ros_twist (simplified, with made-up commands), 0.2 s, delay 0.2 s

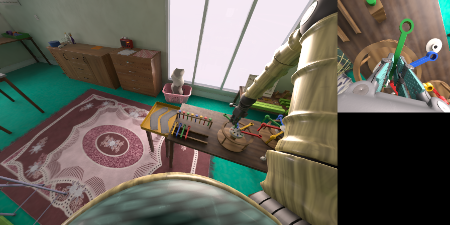R 628 -599 174, 1 -1 -100, 29 -96 1, 11. Base. Head -8 46. Camera 131 -13 870, 69 -9 -72, -14 -99 0

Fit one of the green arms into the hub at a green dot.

twist: {linear: {x: 0.007, y: 0.003, z: -0.002}, angular: {x: 0.00, y: 0.00, z: 0.00}}
gripper: {position: 0.000}
cmd_vel: {linear: {x: 0.000, y: 0.000}, angular: {z: 0.00}}
head: {pan: 0.00, tilt: 0.00}
